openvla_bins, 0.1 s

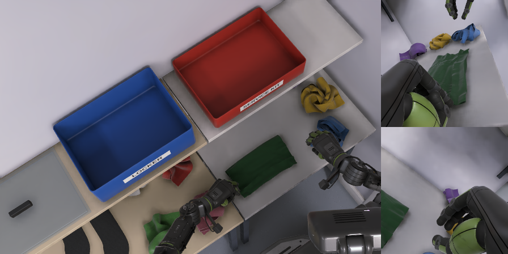R 430 68 1894, -14 1 99, -53 -85 -7, 14, tips 15 32 125, 21 61 125, 4 62 125, -12 62 122, -28 64 109. L 169 241 1949, 56 12 82, -49 85 21, 0, tips 21 -44 81, 17 -48 124, 6 -43 74, -10 -40 66, -22 -39 60. Base. Camera 1932, -10 -37 -92

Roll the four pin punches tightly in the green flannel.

128 128 128 128 128 128 38 128 128 128 128 128 128 128 128 128 128 128 128 128 128 128 130 127 128 128 128 128 0 128 128 128 128 128 128 128 128 128 128 128 128 128 128 128 128 128 128
